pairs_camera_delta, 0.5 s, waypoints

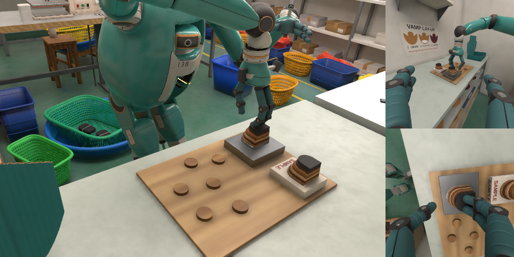R 150 -37 800, 2 85 52, 54 43 -72, 51, tips 0 -34 146, 12 33 147, -12 33 146. L 302 -307 1007, -29 55 -78, -96 -16 25, 126, tips 0 75 145, 12 -74 147, -12 -74 147. Base. Camera 482, 5 -85 -52

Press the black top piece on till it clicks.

R: position x=+14 y=+8 z=-19 rotation rx=+0.2 ry=-2.8 rz=+1.0 grip=+2 thumb thumb_x=+0 thumb_y=+0 thumb_z=+0 index index_x=+0 index_y=+1 index_z=+0 middle middle_x=+0 middle_y=+2 middle_z=+1 | L: position x=+1 y=+0 z=-1 | base forward=+0 left=+0 turn_left=+0.0
